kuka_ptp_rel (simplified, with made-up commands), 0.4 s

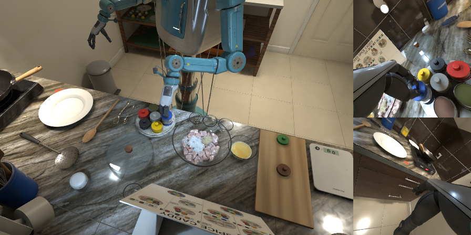R joints -13 41 7 109 35 -58 9, 382 -405 103, 0 0 -100, 100 0 0, 96, tips 15 -12 123, 21 106 124, 4 106 125. L joints 0 24 -16 115 -10 -87 60, 396 310 98, 0 0 -100, -76 -64 0, 6, tips 15 -35 125, 24 -55 125, 7 -58 126. Torso joints 495. Base. Camera 724 812 796, -38 -50 -78, -79 62 -1

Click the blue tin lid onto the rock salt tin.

L: PTP_REL {A1 -0.72, A2 -0.34, A3 -0.24, A4 -2.45, A5 -0.74, A6 2.90, A7 0.80}
L: GRIP(0.0)
